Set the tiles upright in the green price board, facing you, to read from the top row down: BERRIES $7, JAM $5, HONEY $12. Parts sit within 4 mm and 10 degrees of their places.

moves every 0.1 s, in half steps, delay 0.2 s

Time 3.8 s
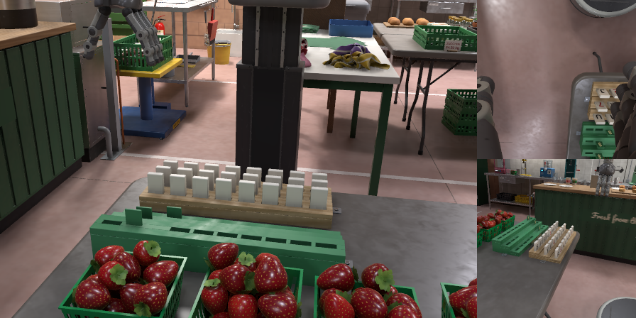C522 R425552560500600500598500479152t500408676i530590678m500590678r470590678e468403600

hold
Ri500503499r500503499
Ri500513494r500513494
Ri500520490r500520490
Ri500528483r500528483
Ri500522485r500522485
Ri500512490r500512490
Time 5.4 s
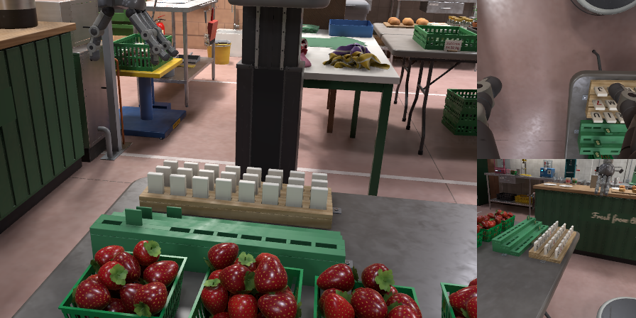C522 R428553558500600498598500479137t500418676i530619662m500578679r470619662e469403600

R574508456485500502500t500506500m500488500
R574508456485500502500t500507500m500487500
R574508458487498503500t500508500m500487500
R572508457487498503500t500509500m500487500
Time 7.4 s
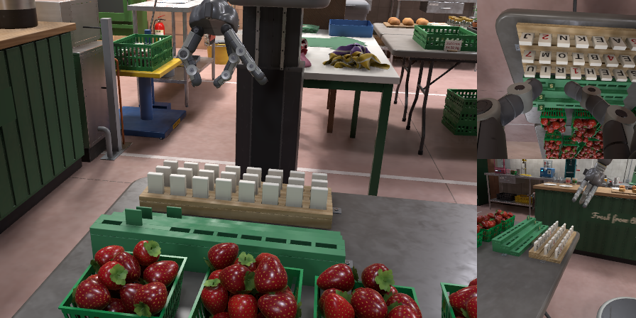C522 R483559524493593464598500482025t500472676i530619662m500520678r470619662e492401580

Rt500507498i500504496m500495498r500504496 B512500500
Rt500502501i500507494m500508503r500507494 B527500500
R499502496500500500500m500506502 B541500500
R500504494 B549500500
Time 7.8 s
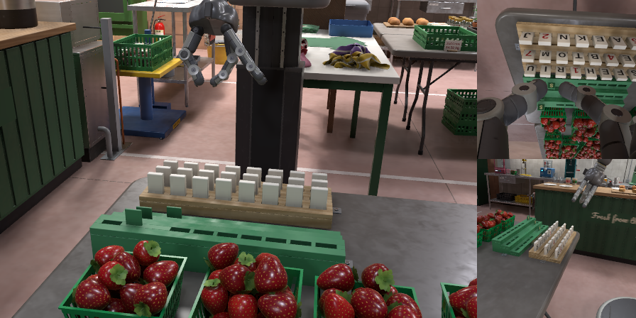C522 R482558523493593463598500482014t500477675i530618663m500514676r470618663e491401578

B549500500
Ri500501499r500501499 B541500500
B528500500
B512500500
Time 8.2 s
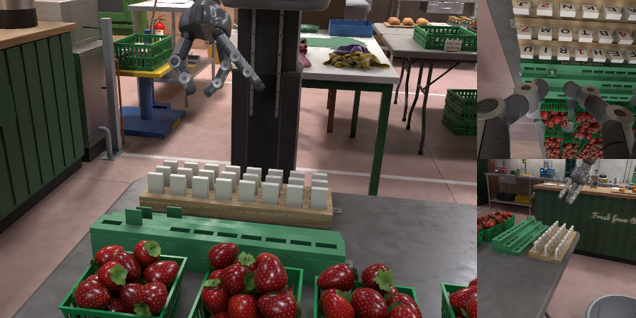C522 R478559503493593463598500482018t500478676i530624657m500519678r470624657e487401559

hold
hold
hold
hold
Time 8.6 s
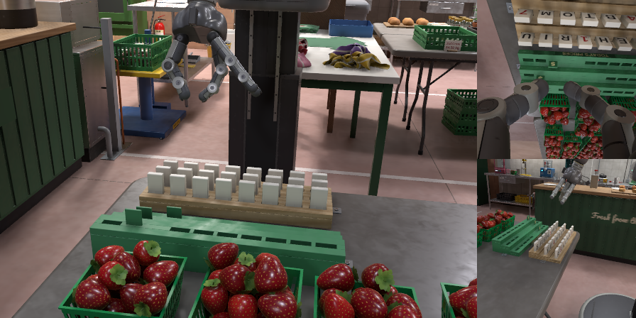C522 R477559496493593463598500482018t500478676i530623658m500519678r470623658e486401552

Ri500502498
Rr500502498
hold
hold
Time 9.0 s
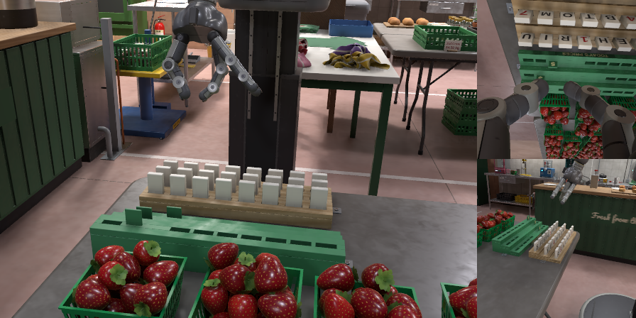C522 R477559496493593463598500482018t500478676i530623658m500519678r470623658e486401552

R508504494503506497500
R520508487508514494500
R535514476515520492500
R548520469518526488500
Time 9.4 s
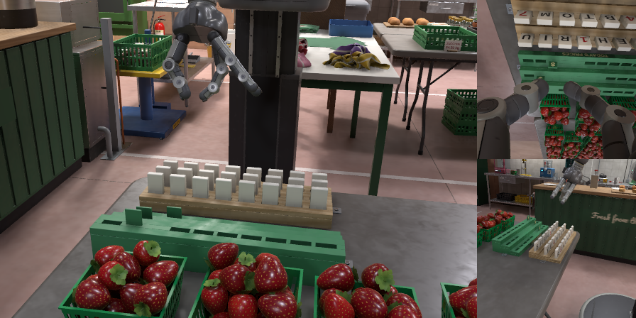C522 R477559496494593464598499480018t500478676i530623659m500519678r470623659e486401551

R553522467520530489500
R553520467522530489500
R553520465521530491500
R553522467523530492500
